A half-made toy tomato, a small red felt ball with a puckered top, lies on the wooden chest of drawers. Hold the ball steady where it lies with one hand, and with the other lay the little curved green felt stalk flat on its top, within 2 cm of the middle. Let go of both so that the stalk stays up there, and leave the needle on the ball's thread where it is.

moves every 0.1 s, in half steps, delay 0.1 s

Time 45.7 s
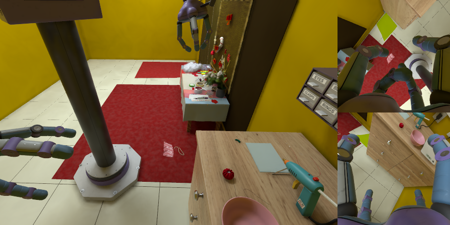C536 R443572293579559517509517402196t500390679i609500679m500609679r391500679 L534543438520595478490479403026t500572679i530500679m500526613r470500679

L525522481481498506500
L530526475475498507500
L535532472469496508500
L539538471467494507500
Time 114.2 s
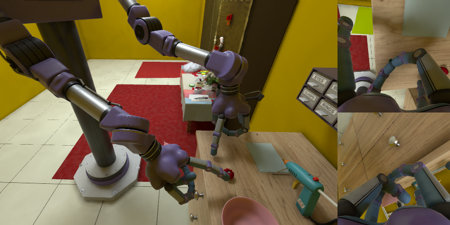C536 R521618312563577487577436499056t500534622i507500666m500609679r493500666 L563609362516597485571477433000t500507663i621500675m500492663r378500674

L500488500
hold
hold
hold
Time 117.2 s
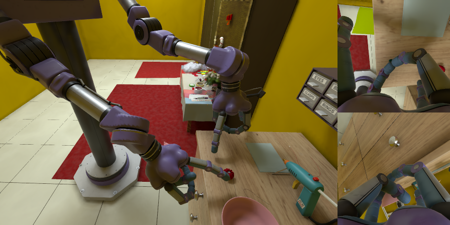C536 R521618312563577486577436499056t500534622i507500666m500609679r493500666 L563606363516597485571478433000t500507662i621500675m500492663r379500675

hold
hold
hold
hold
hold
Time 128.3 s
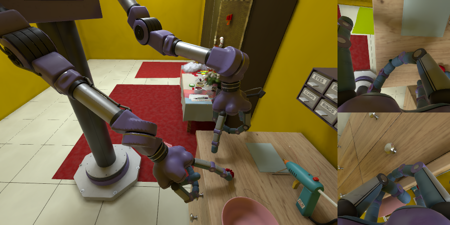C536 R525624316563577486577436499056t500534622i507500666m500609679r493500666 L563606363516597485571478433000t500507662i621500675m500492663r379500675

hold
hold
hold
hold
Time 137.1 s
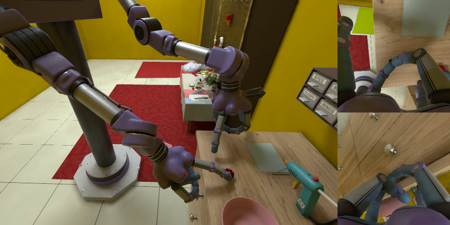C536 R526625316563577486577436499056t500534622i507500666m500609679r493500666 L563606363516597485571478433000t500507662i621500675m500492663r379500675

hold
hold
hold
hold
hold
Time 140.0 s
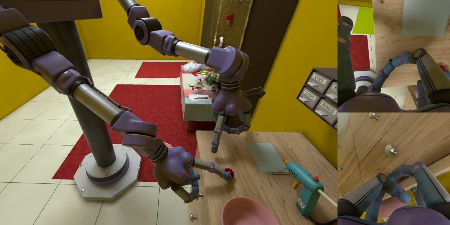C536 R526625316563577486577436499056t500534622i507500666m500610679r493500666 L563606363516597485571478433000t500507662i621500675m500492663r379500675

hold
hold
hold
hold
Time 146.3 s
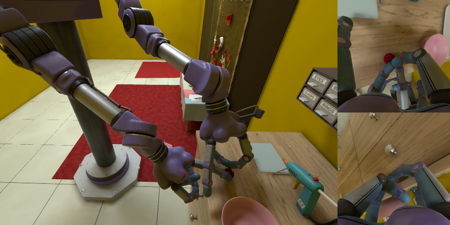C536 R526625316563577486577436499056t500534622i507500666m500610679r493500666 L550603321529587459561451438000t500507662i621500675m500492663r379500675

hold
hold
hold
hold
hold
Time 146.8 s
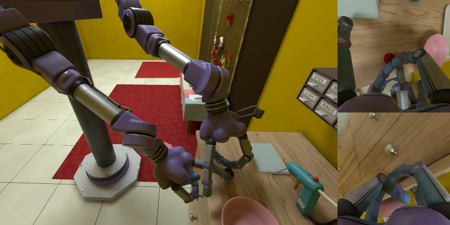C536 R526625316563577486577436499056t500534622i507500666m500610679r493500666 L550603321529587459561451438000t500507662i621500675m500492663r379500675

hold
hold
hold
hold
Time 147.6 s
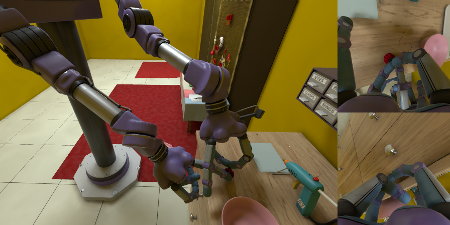C536 R526625316563577486577436499056t500534622i507500666m500610679r493500666 L550603321529587459561451438000t500507662i621500675m500492663r379500675

hold
hold
L500504498
L500508498
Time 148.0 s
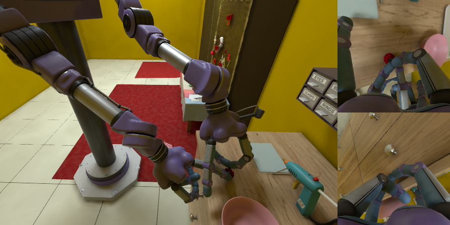C536 R526625316563577486577436499056t500534622i507500666m500610679r493500666 L550603321529587459561451438000t500507662i621500675m500492663r379500675

L500510498
L500512500
L500512500
L500510500
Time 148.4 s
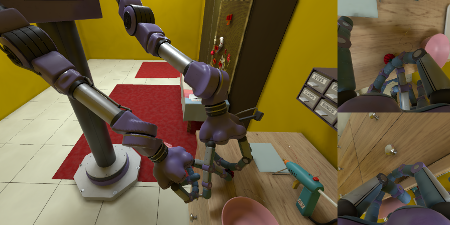C536 R526625316563577486577436499056t500534622i507500666m500610679r493500666 L550605321529587459561451438000t500507662i621500675m500492663r379500675

L500506498
L498506500
L500504500
L500502500
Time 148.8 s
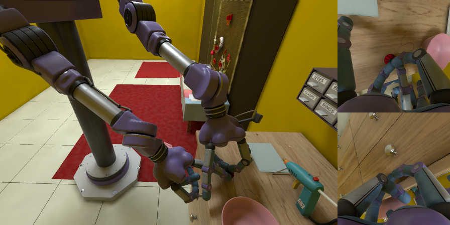C536 R526625316563577486577436499056t500534622i507500666m500610679r493500666 L550607321529587459561451438000t500507662i621500675m500492663r379500675

hold
hold
hold
hold
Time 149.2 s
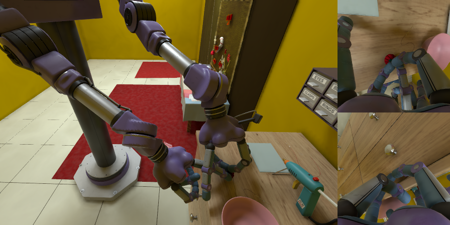C536 R526625316563577486577436499056t500534622i507500666m500610679r493500666 L550607321529587459561451438000t500507662i621500675m500492663r379500675

hold
hold
hold
hold
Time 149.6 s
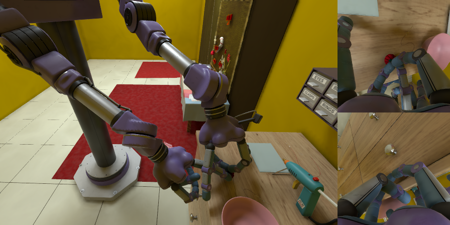C536 R526625316563577486577436499056t500534622i507500666m500610679r493500666 L550607321529587459561451438000t500507662i621500675m500492663r379500675

hold
hold
hold
hold
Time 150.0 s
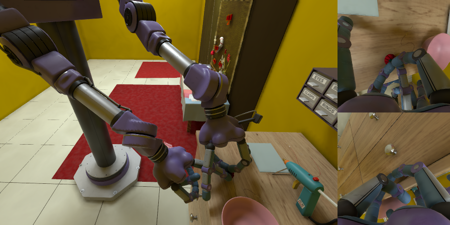C536 R526625316563577486577436499056t500534622i507500666m500610679r493500666 L550607321529587459561451438000t500507662i621500675m500492663r379500675

hold
hold
hold
hold
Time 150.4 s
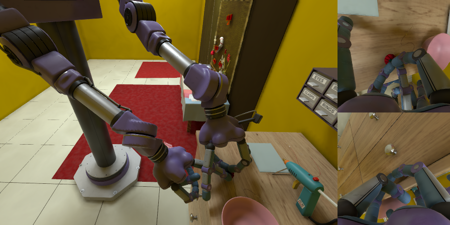C536 R526625316563577486577436499056t500534622i507500666m500610679r493500666 L550607321529587459561451438000t500507662i621500675m500492663r379500675

hold
hold
hold
hold
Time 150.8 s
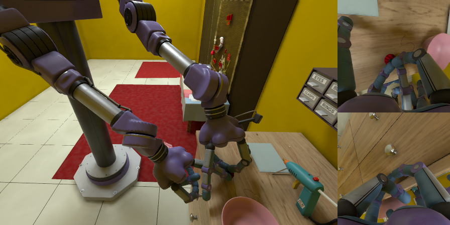C536 R526625316563577486577436499056t500534622i507500666m500610679r493500666 L550607321529587459561451438000t500507662i621500675m500492663r379500675

hold
hold
hold
hold
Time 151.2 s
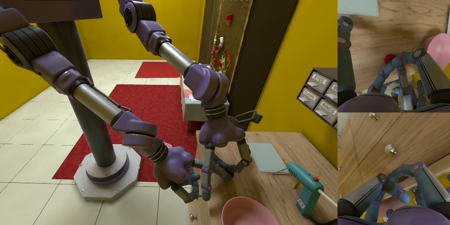C536 R526625316563577486577436499056t500534622i507500666m500610679r493500666 L550607321529587459561451438000t500507662i621500675m500492663r379500675

hold
hold
hold
hold
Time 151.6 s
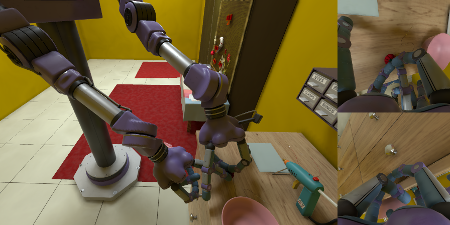C536 R526625316563577486577436499056t500534622i507500666m500610679r493500666 L550607321529587459561451438000t500507662i621500675m500492663r379500675

hold
hold
hold
hold
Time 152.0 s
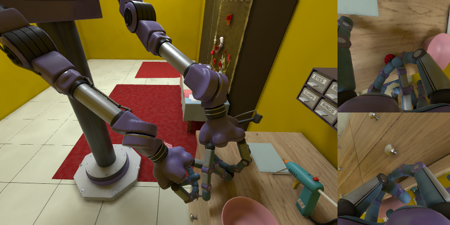C536 R526625316563577486577436499056t500534622i507500666m500610679r493500666 L550607321529587459561451438000t500507662i621500675m500492663r379500675

hold
hold
hold
hold
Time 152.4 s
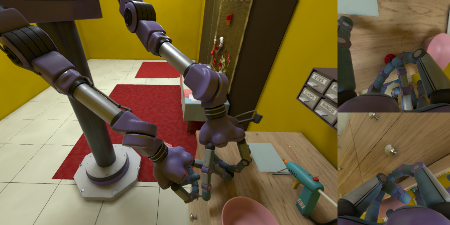C536 R526625316563577486577436499056t500534622i507500666m500610679r493500666 L550607321529587459561451438000t500507662i621500675m500492663r379500675

hold
hold
hold
hold
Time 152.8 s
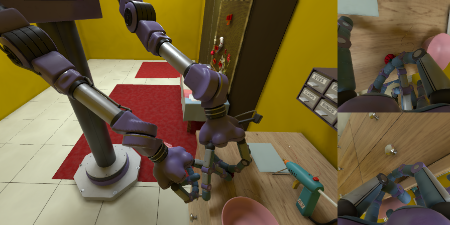C536 R526625316563577486577436499056t500534622i507500666m500610679r493500666 L550607321529587459561451438000t500507662i621500675m500492663r379500675

hold
hold
hold
hold
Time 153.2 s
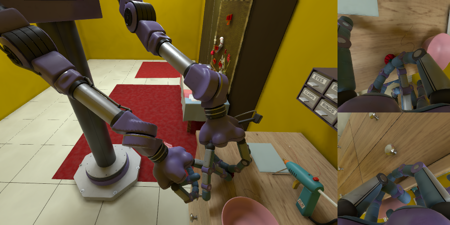C536 R526625316563577486577436499056t500534622i507500666m500610679r493500666 L550607321529587459561451438000t500507662i621500675m500492663r379500675

hold
Lt500498498i501500499m500504497r498500499
Lt500503499i510500494m500498498r489500494
Lt500509500i516500490m500492500r484500490
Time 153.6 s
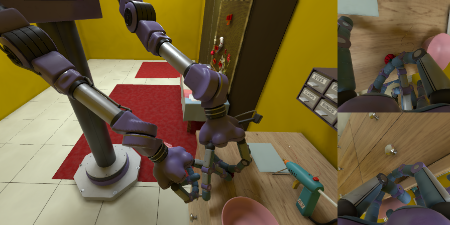C536 R526625316563577486577436499056t500534622i507500666m500610679r493500666 L550607321529587459561451438000t500507662i622500674m500492663r378500674

Lt500511501i519500487m500489501r484500489
Li516500488r486500490
Lr489500491
hold
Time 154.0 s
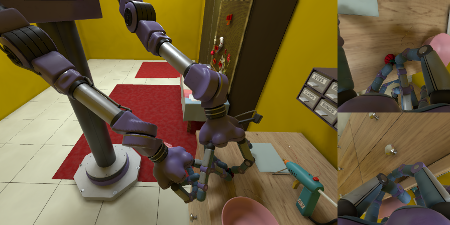C536 R526625316563577486577436499056t500534622i507500666m500610679r493500666 L550607321529587459561451438016t500518663i643500660m500483663r359500662

hold
hold
hold
hold
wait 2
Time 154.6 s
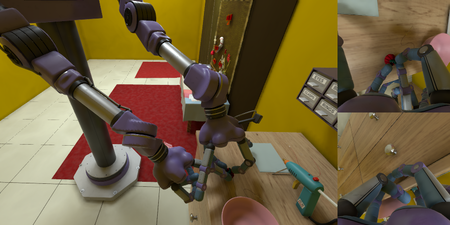C536 R526625316563577486577436499056t500534622i507500666m500610679r493500666 L550607321529587459561451438017t500519663i645500658m500482663r354500657

hold
hold
hold
hold
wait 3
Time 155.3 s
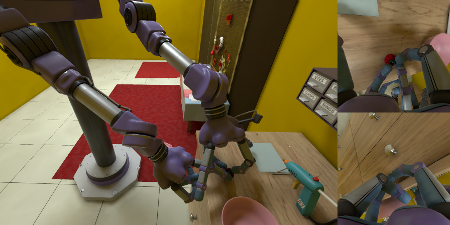C536 R526625316563577486577436499056t500534622i507500666m500610679r493500666 L550607321529587459561451438017t500519663i645500658m500482663r354500657

hold
hold
hold
hold
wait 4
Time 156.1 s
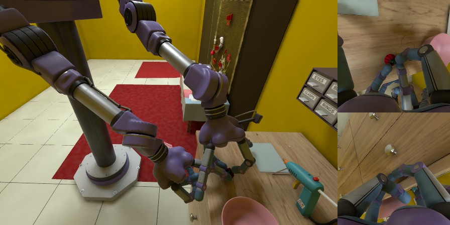C536 R526625316563577486577436499056t500534622i507500666m500610679r493500666 L550607321529587459561451438017t500519663i645500658m500482663r354500657

hold
hold
hold
hold
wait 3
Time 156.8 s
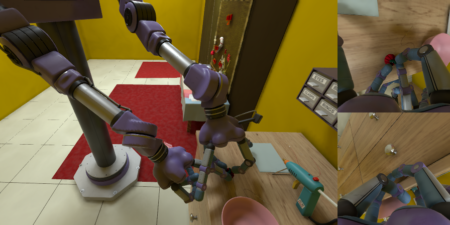C536 R526625316563577486577436499056t500534622i507500666m500610679r493500666 L550607321529587459561451438017t500519663i645500658m500482663r354500657

hold
hold
hold
hold
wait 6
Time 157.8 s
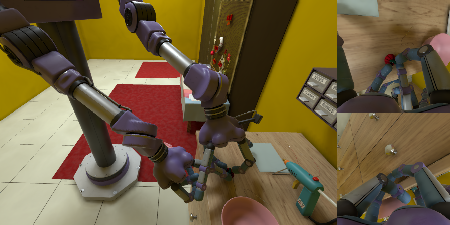C536 R526625316563577486577436499056t500534622i507500666m500610679r493500666 L550607321529587459561451438017t500519663i645500658m500482663r354500657

hold
hold
hold
hold
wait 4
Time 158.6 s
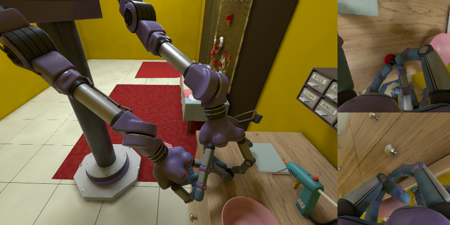C536 R526625316563577486577436499056t500534622i507500666m500610679r493500666 L550607321529587459561451438017t500519663i645500658m500482663r354500657

hold
hold
hold
hold
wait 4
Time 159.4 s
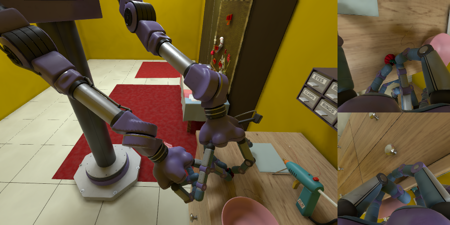C536 R526625316563577486577436499056t500534622i507500666m500610679r493500666 L550607321529587459561451438017t500519663i645500658m500482663r354500657

hold
hold
hold
hold
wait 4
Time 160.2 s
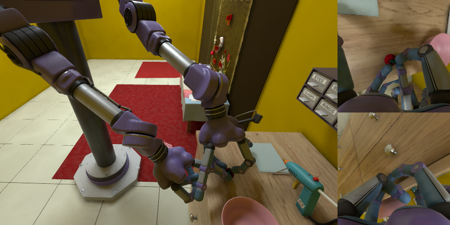C536 R526625316563577486577436499056t500534622i507500666m500610679r493500666 L550607321529587459561451438017t500519663i645500658m500482663r354500657

hold
hold
hold
hold
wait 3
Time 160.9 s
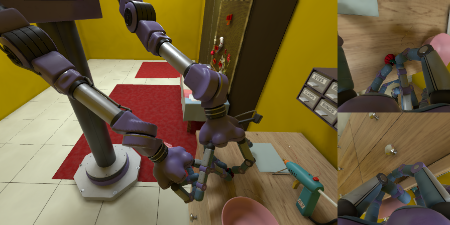C536 R526625316563577486577436499056t500534622i507500666m500610679r493500666 L550607321529587459561451438017t500519663i645500658m500482663r354500657

hold
hold
hold
hold
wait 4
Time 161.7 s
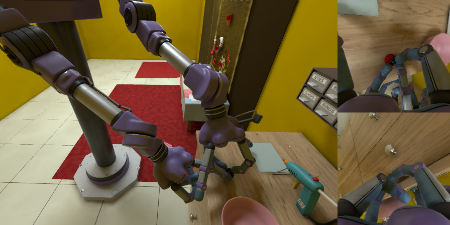C536 R526625316563577486577436499056t500534622i507500666m500610679r493500666 L550607321529587459561451438017t500519663i645500658m500482663r354500657

hold
hold
hold
hold
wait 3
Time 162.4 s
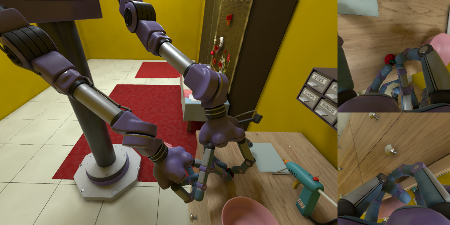C536 R526625316563577486577436499056t500534622i507500666m500610679r493500666 L550607321529587459561451438017t500519663i645500658m500482663r354500657

hold
hold
hold
hold
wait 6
